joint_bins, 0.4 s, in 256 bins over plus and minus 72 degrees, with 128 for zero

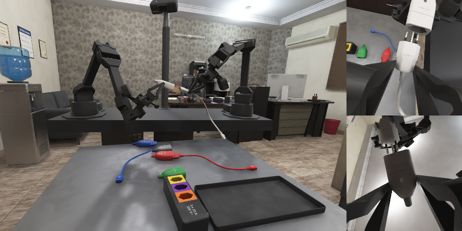R joints 49 42 113 152 116 -160, 312 -54 293, 3 67 74, -100 1 4, 42. L joints 46 7 103 39 47 114, 320 68 264, -2 -64 -77, -100 2 1, 31. Camera 994 -90 296, -97 13 -20, 12 99 3

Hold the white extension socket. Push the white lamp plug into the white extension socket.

128 128 128 128 128 127 125 130 129 129 127 127 130 80
